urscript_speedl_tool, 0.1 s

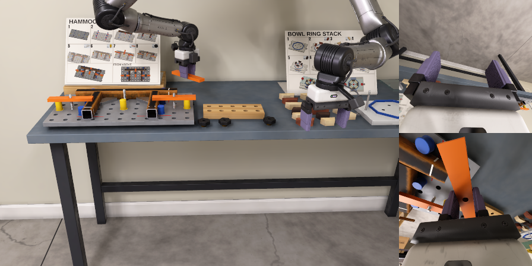R -49 459 1516, 0 100 0, 71 0 71, 30. L 335 414 918, 0 100 0, -98 0 -20, 94. Base. Camera 593, 0 44 90, 100 0 0

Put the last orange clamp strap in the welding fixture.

speedl(in_tool([0.083, -0.219, 0.000, 0.03, 0.01, 0.61]), a=5) # right
rq_move(255) # right
speedl(in_tool([0.000, 0.000, 0.000, 0.00, 0.00, 0.00]), a=5) # left
rq_move(0) # left
set_base([0.000, 0.000, 0.00])
